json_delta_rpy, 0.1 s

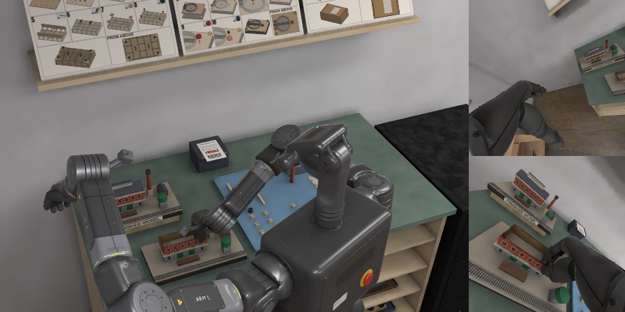R 460 -29 87, 12 -5 -99, 92 -36 13, 0, tips 15 41 125, 23 55 125, 6 55 126, -10 41 59, -21 38 54. L 382 396 501, 0 0 -100, -100 0 0, 96, tips 15 12 123, 21 -106 124, 4 -106 125, -13 -107 122, -28 -104 102. Base. Camera -587 888 1454, 56 -57 -60, -71 -71 1

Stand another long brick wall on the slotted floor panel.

{"right": {"position": {"x": 0.9, "y": -0.1, "z": -0.7}}}
